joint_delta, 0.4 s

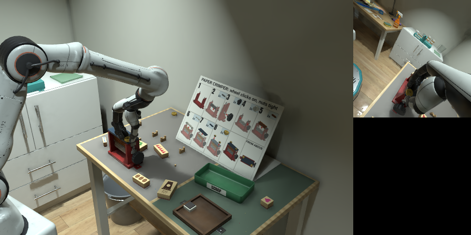R joints 20 22 95 12 90 -142, 580 -51 139, 0 2 -100, 14 99 2, 25, tips 22 43 176, 34 90 177, 9 90 177, -14 57 93, -30 56 84. Torso joints 445. Base. Camera -265 -853 831, 73 50 -47, 56 -83 0

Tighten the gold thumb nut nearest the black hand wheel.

R501497505506491509476t503533489i498484495m499485494r500500493l501501494 B500500500
